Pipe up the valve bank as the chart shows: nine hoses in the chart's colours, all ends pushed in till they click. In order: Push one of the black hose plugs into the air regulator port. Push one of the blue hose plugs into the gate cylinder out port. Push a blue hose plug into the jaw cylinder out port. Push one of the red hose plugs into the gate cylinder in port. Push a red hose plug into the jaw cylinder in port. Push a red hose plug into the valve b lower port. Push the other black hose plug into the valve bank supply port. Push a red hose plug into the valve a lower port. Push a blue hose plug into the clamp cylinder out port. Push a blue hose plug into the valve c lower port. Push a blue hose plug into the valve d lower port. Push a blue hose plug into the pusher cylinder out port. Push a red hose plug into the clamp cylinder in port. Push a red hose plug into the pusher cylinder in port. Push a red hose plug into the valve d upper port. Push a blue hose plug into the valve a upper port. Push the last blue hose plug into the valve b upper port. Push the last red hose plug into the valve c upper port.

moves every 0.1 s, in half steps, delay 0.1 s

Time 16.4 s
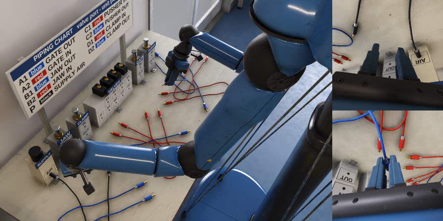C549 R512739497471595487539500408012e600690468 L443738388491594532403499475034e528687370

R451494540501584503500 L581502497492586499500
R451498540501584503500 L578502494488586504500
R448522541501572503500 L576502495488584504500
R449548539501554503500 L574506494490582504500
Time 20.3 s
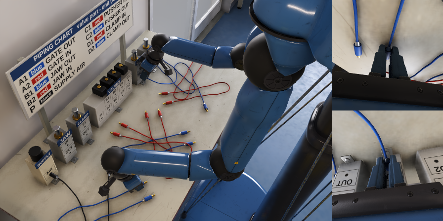C549 R487750515471594517451500413012e577685476 L488758387528595516450500587012e550691370

R500500500500500500500
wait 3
R500500500500500500522 L500478500497500503500
L496454500495498507500
L487430505497486507500
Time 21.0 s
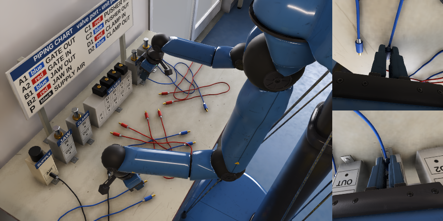C549 R487750515471594517451500413012e577685476 L487755387526596515450500587012e551691370

R501496498 L474420511498468504500
R506486496 L457444521501446498500
R512472492 L445476529504430495500
R521458487501496503500 L438490529506424496500
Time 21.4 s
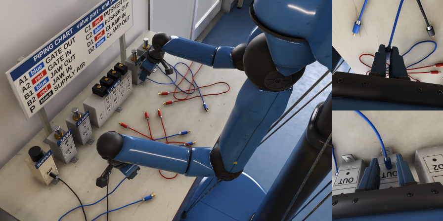C549 R487748515471594517451500413034e578685476 L480741390519596521425500567012e550691370

R531450478502490501500 L438492529505424498500
R541458469500476500500 L438492529504422500500
R547472461498462499500 L436494528502422501500
R546488456500454500500 L435494525500422500500
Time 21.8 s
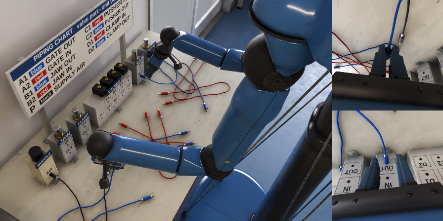C549 R496738508468594511467500406034e589689471 L464740397502595532400500506012e542690371

R544498458500450500500 L435494525500422500500
R541502459500448500500 L435494525500422500500
R542502457500448500500 L436494523499422502500
R547506455498450499500 L437494521499422502500
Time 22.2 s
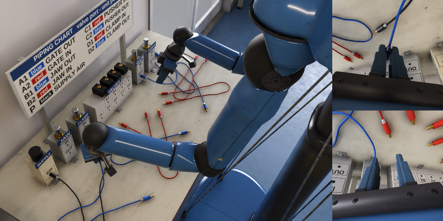C549 R505738500465594500501500400034e597690468 L451739402486595528411501455012e539689372

R549514455498454499500 L440498520500424500500
R544526458500468500500 L441524523500438500500
R540538462500482500500 L444550525500456500500
R528534475500492500500 L460554518502476501500
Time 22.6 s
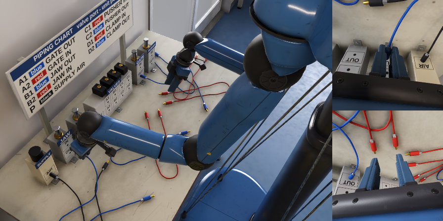C549 R515742490467594490530500405034e606691465 L438742407474595517445500417012e531688376

R517524485 L478542510501492503500
R509512493 L492524503
L498506499500500500500
hold
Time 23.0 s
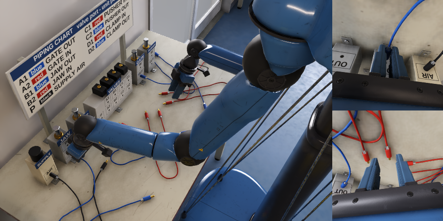C549 R518747487467594489532500405034e611691462 L433750409472595516451500413012e526686378

R500500500
R498502499 L500500500
R496508498 L494500504
R494514498 L489498506
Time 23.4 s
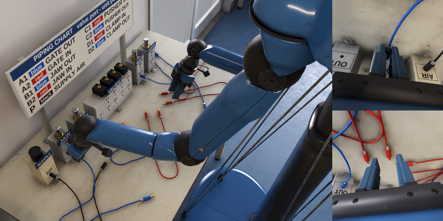C549 R518748487467594489532500405034e611691462 L432750409473595516451500413012e525685378

R495520496 L484496508
R493524495500502500500 L483498510
R493526497 L479498513501500503500
R492526499 L474498515502500505500
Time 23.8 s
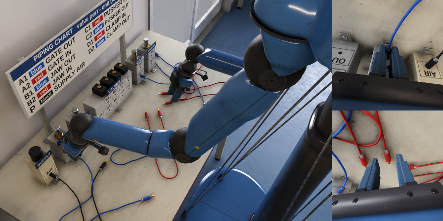C549 R517752486467594489531500405034e610691463 L430750411473595515451500413012e522684379

R494524500 L474496515
R494520500 L470494516504500506500
R494516500 L475494513
R496512500 L478492510
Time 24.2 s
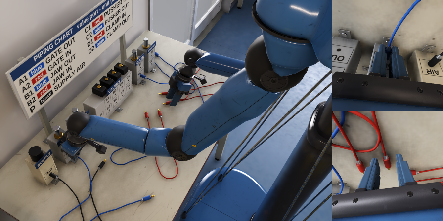C549 R516757485467594489531500405034e609691463 L428750411474595515451501413012e519683380

L487494505502500505500
L497496501501500503500
R497502501500500500473
R499500502 L497498503
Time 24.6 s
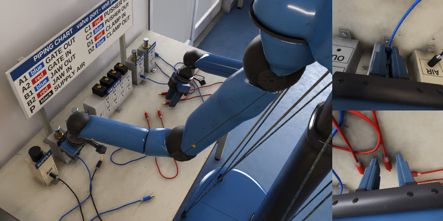C549 R515758486467594489531500405034e609691463 L428750412474595515451500413012e520683380

L497498503
hold
hold
hold
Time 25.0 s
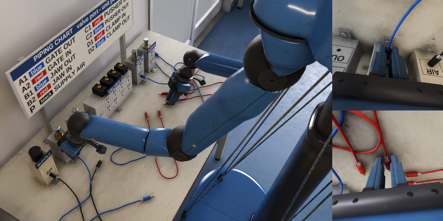C549 R515758486467594489531500405012e608691464 L428750412473595515451500413012e520683380

hold
hold
hold
hold
R500486500 L497498501501500503522
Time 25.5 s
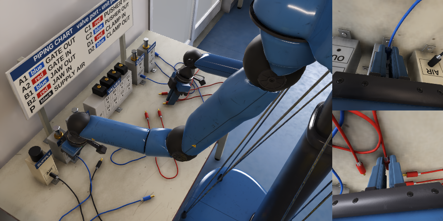C549 R515758486467594489531500405012e608691464 L428750412473595515451500413012e520683380

R500466500
R499446502500502500500
R493432506500506500500 L499494502
R484430517499518497500 L510480496500500500500
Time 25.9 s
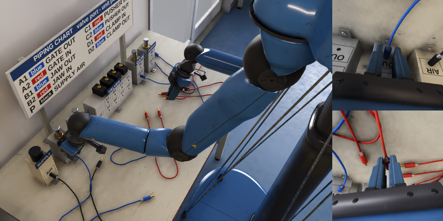C549 R515749486467594490530500404012e609691463 L428749412472595516451500413029e520683380

R474436532498532499500 L523462492
R464448544500542500500 L544448503500496500500
R459458552500550500500 L567446521500492500500
R457462556500554500500 L580466546501488503500
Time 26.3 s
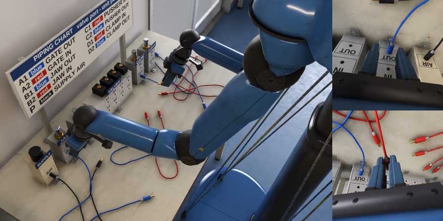C549 R508736494466594499503500400012e604691465 L435740412472595515453500412034e526686379

R457464556500554500500 L585490568501484503500
R455470557500554500500 L584502578500484500500
R454484554500550500500 L582508579502484501500
R458514543503534499500 L576522573502488501500
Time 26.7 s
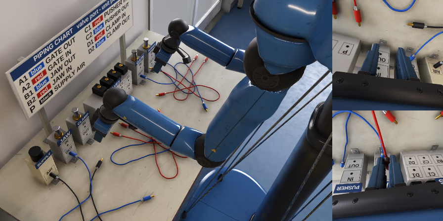C549 R497729508469594514458499409012e589689471 L456738429468594512465500406034e541689379

R464540528502518501500 L567536563500492500500
R476542516 L549540544
R487532510 L530534526502498501500
R495516502500500500500 L514518512
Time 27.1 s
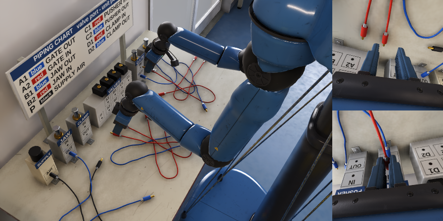C549 R492736512470594517451500413012e584687473 L467745439467594510469499405034e545690379

hold
R501500498 L500500500
hold
hold
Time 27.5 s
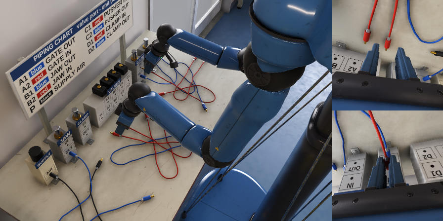C549 R491738512470594517451500413012e583687473 L468747440467594511469500405034e545690379

hold
R496500505 L496506500
R491500507 L492516503
R484498508 L490522502
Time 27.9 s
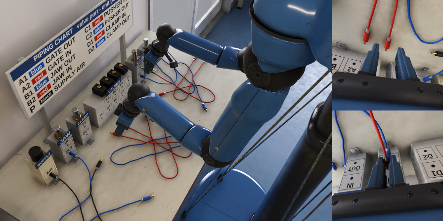C549 R491738513470594517451500413012e583687474 L467748440467594511469500405034e545690379

R481498509 L490522502
R482498512502500501500 L490524502
R477498514502500505500 L490526502500498500500
R476496516 L493524501
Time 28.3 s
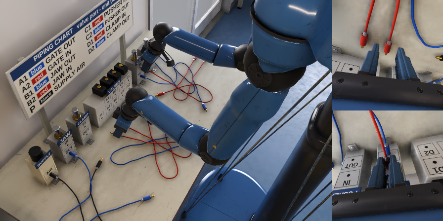C549 R488738515471594517451500413012e579685475 L465753441467594511469500405034e543689381

R473496517504500506500 L495522502
R474494515 L494518504
R480494511 L494512504
R491496507503500503500 L495506502
